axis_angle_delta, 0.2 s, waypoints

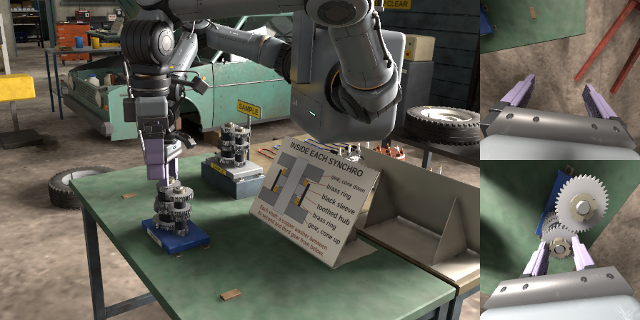R 437 -224 181, 0 0 -100, 55 84 0, 47. L 500 343 446, 0 0 -100, 0 100 0, 94. Base. Camera 529 1131 732, -22 -92 -34, -97 22 1

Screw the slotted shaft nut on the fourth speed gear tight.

right rotation: 0.00 0.00 1.00 5.0
left position: 0.0 0.0 0.0
base: 0.0 0.0 0.0
